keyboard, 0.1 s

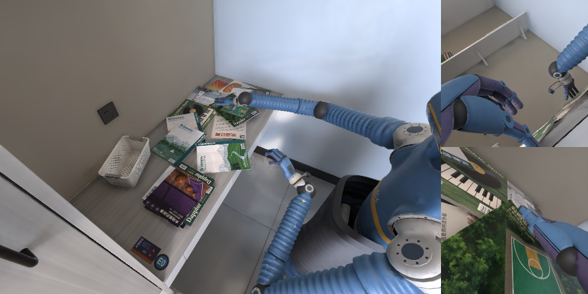R 35 915 1152, -15 97 17, -65 -22 72, 31, tips 62 120 84, 27 159 113, 5 174 115, -19 160 115. L 255 847 685, -59 40 70, 26 91 -31, 53, tips 15 -7 144, 23 -75 142, 6 -75 142, -10 -75 137. Camera 1643, -1 74 67, 100 1 0

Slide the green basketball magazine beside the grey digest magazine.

R> d6 r1 s6 x6 L> x1
